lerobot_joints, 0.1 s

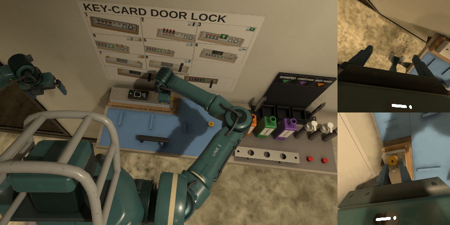R joints 90 35 -96 96 -101 79 -27, 520 -140 73, 19 -1 -98, -98 0 -19, 29. L joints 109 68 -102 112 -86 90 -122, 427 325 160, 9 2 -100, 25 -97 0, 110. Torso joints 369. Base. Camera -27 -214 1034, 44 5 -90, 12 -99 0
{"right_j1.pos": 90.1, "right_j2.pos": 34.6, "right_j3.pos": -96.1, "right_j4.pos": 95.5, "right_j5.pos": -100.9, "right_j6.pos": 79.2, "right_j7.pos": -27.3, "right_grip.pos": 26, "left_j1.pos": 108.7, "left_j2.pos": 68.4, "left_j3.pos": -101.5, "left_j4.pos": 112.0, "left_j5.pos": -85.8, "left_j6.pos": 90.0, "left_j7.pos": -122.2, "left_grip.pos": 100, "t1.pos": 368.9, "forward.pos": 0.0, "left.pos": 0.0, "turn_left.pos": 0.0}

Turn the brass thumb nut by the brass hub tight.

{"right_j1.pos": 90.1, "right_j2.pos": 39.1, "right_j3.pos": -96.1, "right_j4.pos": 98.3, "right_j5.pos": -101.1, "right_j6.pos": 78.8, "right_j7.pos": -28.9, "right_grip.pos": 26, "left_j1.pos": 108.8, "left_j2.pos": 68.4, "left_j3.pos": -101.5, "left_j4.pos": 112.1, "left_j5.pos": -85.8, "left_j6.pos": 90.0, "left_j7.pos": -122.1, "left_grip.pos": 100, "t1.pos": 368.9, "forward.pos": -0.1, "left.pos": -0.1, "turn_left.pos": 0.0}
